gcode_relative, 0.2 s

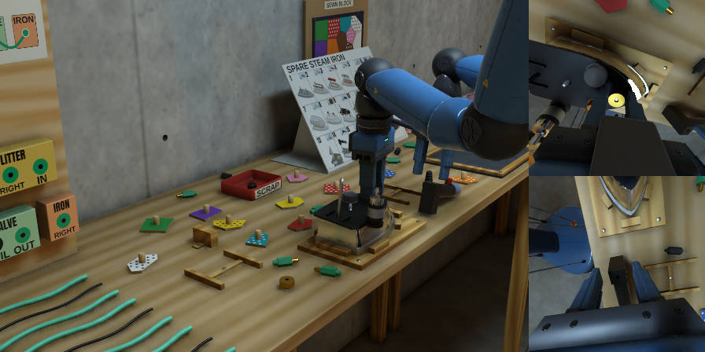R 465 -76 95, -5 26 -96, 98 17 0, 48. L 476 96 92, 0 0 -100, 31 -95 0, 31. Base. Camera -308 1007 536, 73 -60 -33, -64 -77 -2

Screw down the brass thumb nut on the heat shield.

T2 G91 G1 X0.3 Y0.0 Z-0.4 A0.1 B0.2 C22.3 S31.4
